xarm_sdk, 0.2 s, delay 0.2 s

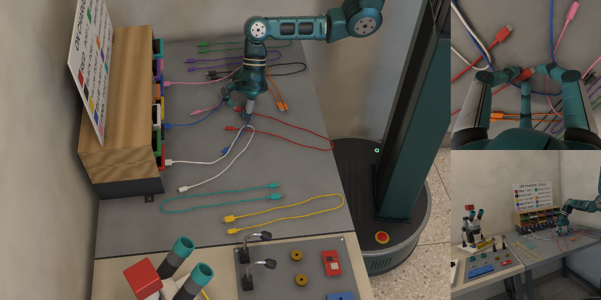R 401 110 19, 27 -5 -96, 28 -95 13, 33, tips 0 -22 153, 27 15 153, -18 11 153. Base. Camera 245 1081 1058, 13 -61 -78, -99 -14 -6
arm.set_servo_cartesian([401.2, 110.2, 19.1, 172.4, -13.9, 18.5])
arm.set_gripper_position(188)
arm.move_thumb(0.0, -21.8, 152.5)
arm.move_index(26.7, 15.4, 152.8)
arm.move_middle(-18.4, 10.6, 152.7)
base.move(0.0, 0.0, 0.0)

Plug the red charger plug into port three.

arm.set_servo_cartesian([389.2, 112.8, 18.4, 173.3, -12.3, 18.4])
arm.set_gripper_position(189)
arm.move_thumb(0.0, -21.9, 152.5)
arm.move_index(26.8, 15.4, 152.8)
arm.move_middle(-18.5, 10.8, 152.7)
